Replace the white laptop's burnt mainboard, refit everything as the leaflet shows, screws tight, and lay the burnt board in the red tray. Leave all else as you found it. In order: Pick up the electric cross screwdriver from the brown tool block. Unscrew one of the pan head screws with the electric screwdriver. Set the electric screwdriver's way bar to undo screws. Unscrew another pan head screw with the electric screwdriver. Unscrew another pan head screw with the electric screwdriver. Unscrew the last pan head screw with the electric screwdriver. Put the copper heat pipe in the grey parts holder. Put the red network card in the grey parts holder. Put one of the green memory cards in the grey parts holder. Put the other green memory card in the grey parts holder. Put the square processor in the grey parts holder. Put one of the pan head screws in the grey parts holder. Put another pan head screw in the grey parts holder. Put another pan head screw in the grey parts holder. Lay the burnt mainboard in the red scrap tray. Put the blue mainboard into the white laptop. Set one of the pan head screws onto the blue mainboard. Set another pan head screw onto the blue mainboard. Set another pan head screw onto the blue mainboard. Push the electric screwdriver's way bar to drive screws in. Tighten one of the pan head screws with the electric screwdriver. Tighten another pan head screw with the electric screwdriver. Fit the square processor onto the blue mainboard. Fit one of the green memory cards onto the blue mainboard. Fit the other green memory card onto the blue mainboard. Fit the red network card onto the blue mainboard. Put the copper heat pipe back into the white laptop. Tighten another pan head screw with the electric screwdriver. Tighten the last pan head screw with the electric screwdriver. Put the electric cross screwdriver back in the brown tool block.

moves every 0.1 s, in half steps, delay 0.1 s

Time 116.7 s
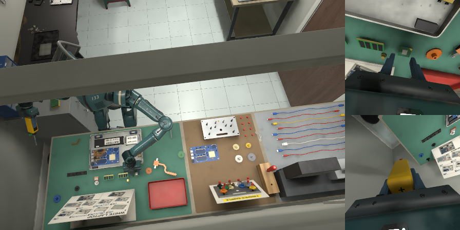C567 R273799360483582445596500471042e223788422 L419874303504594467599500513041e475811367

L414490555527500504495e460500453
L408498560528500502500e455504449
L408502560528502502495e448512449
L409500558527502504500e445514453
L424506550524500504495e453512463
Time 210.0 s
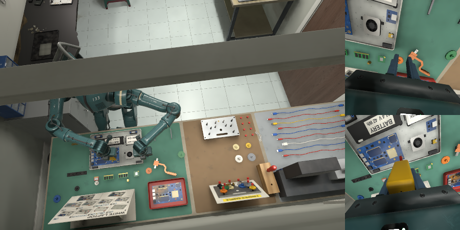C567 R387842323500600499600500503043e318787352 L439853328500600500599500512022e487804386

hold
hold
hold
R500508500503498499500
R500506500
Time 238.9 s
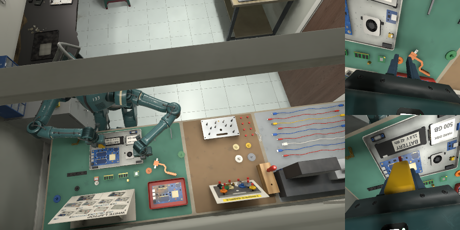C567 R366845343500600499600500506042e291789350 L439854328500600500599500512022e487804386

hold
hold
hold
R499508502
R499500502
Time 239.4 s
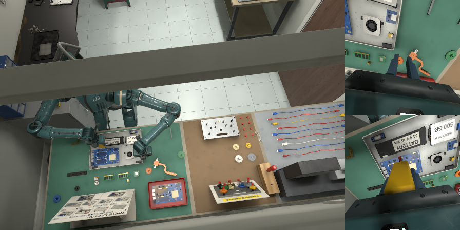C567 R366845343500600499600500507042e291789350 L439854328500600500599500512022e487804386

R499494502
R500490500
hold
hold
hold
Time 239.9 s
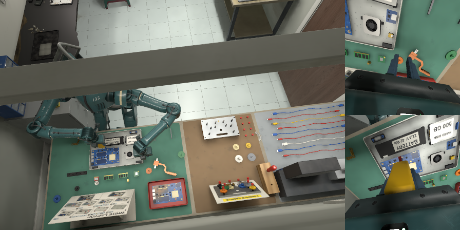C567 R366844343500600500600500505042e291789350 L439854328500600500599500512022e487804386

hold
R500502500
R500506500
R499510502
R499510502
R499508502
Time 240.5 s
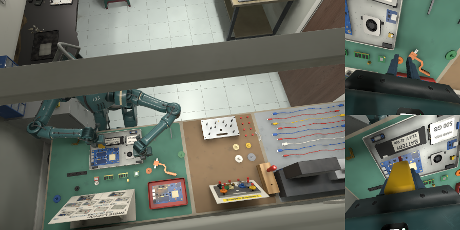C567 R366845343500600499600500505042e291789350 L439854328500600500599500512022e487804386

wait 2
R500508500
R500510500
R500512500
R499514502
R499516502
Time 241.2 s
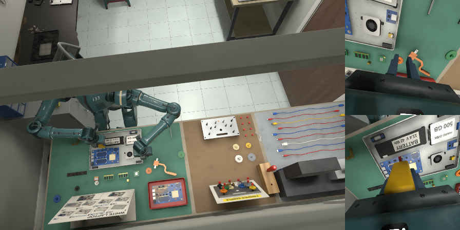C567 R366845343500600499600500505042e291789350 L439854328500600500599500512022e487804386

hold
hold
R500518500
hold
hold
hold
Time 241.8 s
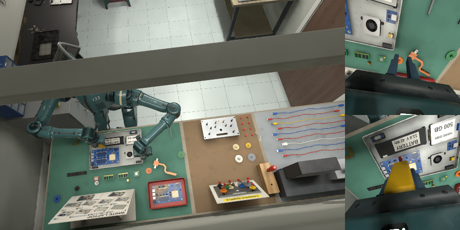C567 R366845343500600499600500507042e291789350 L439854328500600500599500512022e487804386

hold
R499516502
hold
hold
R498516499
hold
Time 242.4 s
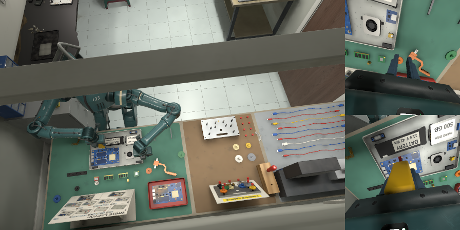C567 R366845344500600499600500506042e291789350 L439854328500600500599500512022e487804386

hold
hold
hold
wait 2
R499508502
R499500502
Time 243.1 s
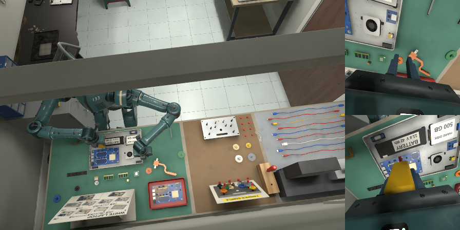C567 R366845343500600499600500506042e291790350 L439854328500600500599500512022e487804386

R499494502
R500490500
hold
hold
hold
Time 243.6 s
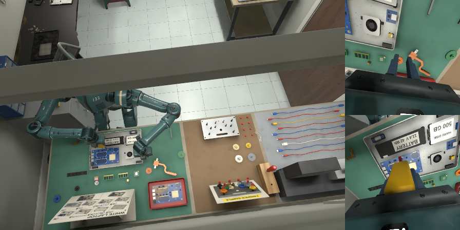C567 R366844343500600500600500505042e291789350 L439854328500600500599500512022e487804386

hold
R500502500
R500506500
R499510502
R499510502
hold
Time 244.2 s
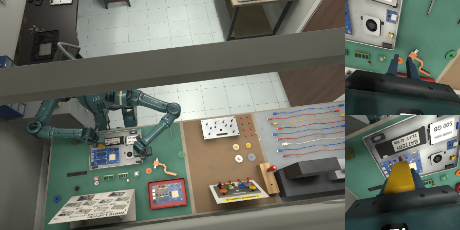C567 R366845343500600499600500505042e291789350 L439854328500600500599500512022e487804386

hold
hold
R500508500
R500510500
R500514500
R499516502
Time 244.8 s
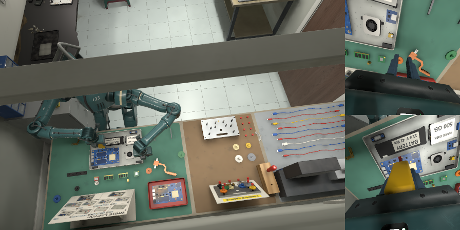C567 R366845343500600499600500506042e291790350 L439854328500600500599500512022e487804386

hold
hold
hold
hold
hold
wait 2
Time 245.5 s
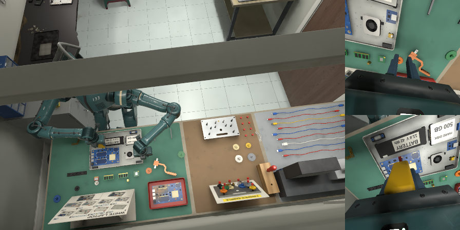C567 R366845343500600499600500506042e291790350 L439854328500600500599500512022e487804386

hold
hold
hold
hold
hold
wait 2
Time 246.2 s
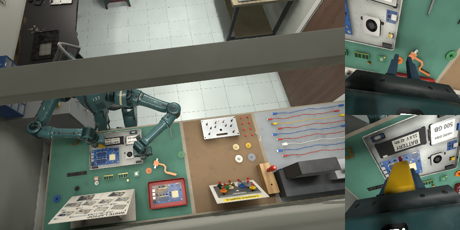C567 R366845343500600499600500506042e291790350 L439854328500600500599500512022e487804386

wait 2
R500508500
R500500500
R500494500
R499490502
hold
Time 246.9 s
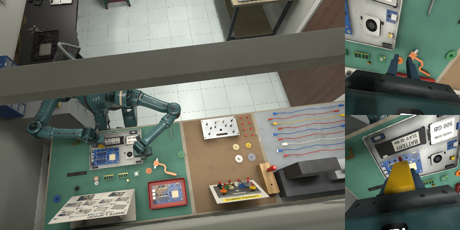C567 R366845343500600499600500505042e291790350 L439854328500600500599500512022e487804386

R499494502
hold
hold
hold
R500502500
R500506500
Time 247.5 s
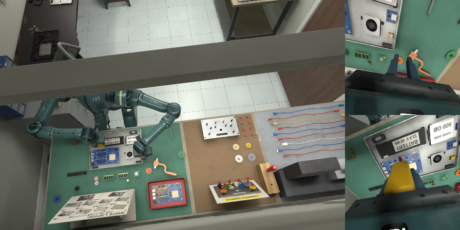C567 R366844344500600500600500505042e291789350 L439854328500600500599500512022e487804386

R500510500
R500510500
hold
hold
hold
